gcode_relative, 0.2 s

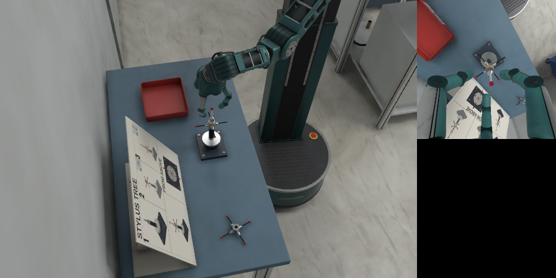R 361 -454 224, -1 0 -100, 88 48 0, 57, tips 0 -37 153, 32 18 152, -32 18 152. Base. Camera 1249 -549 1254, -59 6 -81, 9 100 1

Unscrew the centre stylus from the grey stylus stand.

G91 G1 X0.4 Y1.0 Z-0.2 A0.0 B0.0 C0.0 S57.7
M100 (base) 12.2 -0.1 -1.4
